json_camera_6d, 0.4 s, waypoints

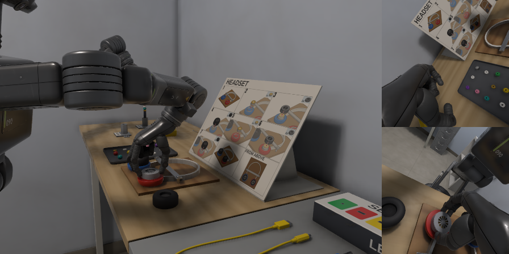R -105 111 770, -1 98 21, -98 3 -18, 40, tips 15 19 124, 24 74 125, 6 74 125, -10 40 63, -21 39 57. L -186 -102 1115, 0 98 21, -99 -3 13, 26, tips 16 -19 106, 16 -75 107, 6 -44 74, -10 -40 66, -22 -39 60. Base. Camera 315, 0 -98 -21
{"right": {"position": [-0.105, 0.111, 0.770], "rotation": [0.185, 0.204, -0.961, -0.983, 0.033, -0.182], "gripper": 0.040, "thumb": [0.015, 0.019, 0.124], "index": [0.024, 0.074, 0.125], "middle": [0.006, 0.074, 0.125], "ring": [-0.010, 0.040, 0.063], "little": [-0.021, 0.039, 0.057]}, "left": {"position": [-0.186, -0.102, 1.115], "rotation": [-0.134, 0.209, -0.969, -0.991, -0.031, 0.130], "gripper": 0.026, "thumb": [0.016, -0.019, 0.106], "index": [0.016, -0.075, 0.107], "middle": [0.006, -0.044, 0.074], "ring": [-0.010, -0.040, 0.066], "little": [-0.022, -0.039, 0.060]}, "base": [0.000, 0.000, 0.000]}

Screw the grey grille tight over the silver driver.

{"right": {"position": [-0.105, 0.112, 0.769], "rotation": [-0.632, 0.157, -0.759, -0.775, -0.128, 0.619], "gripper": 0.025, "thumb": [0.019, 0.054, 0.113], "index": [0.022, 0.056, 0.121], "middle": [0.006, 0.057, 0.119], "ring": [-0.010, 0.040, 0.058], "little": [-0.021, 0.040, 0.053]}, "left": {"position": [-0.187, -0.102, 1.114], "rotation": [-0.133, 0.210, -0.969, -0.991, -0.031, 0.130], "gripper": 0.026, "thumb": [0.015, -0.019, 0.106], "index": [0.016, -0.076, 0.107], "middle": [0.006, -0.044, 0.073], "ring": [-0.010, -0.040, 0.066], "little": [-0.022, -0.039, 0.060]}, "base": [0.000, 0.000, 0.000]}
